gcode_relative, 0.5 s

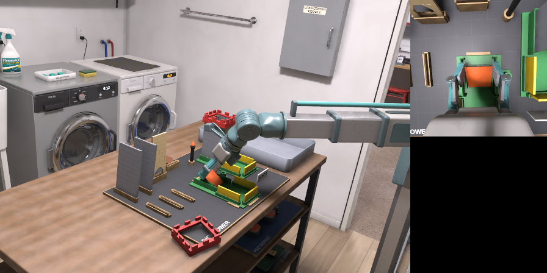R 504 -651 51, 0 -51 -86, -100 -1 0, 54. Base. Camera 1447 -46 609, -77 -52 -36, -59 80 10

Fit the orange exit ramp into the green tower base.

G91 G1 X0.1 Y-0.1 Z-0.3 A-0.1 B-0.1 C0.0 S65.8
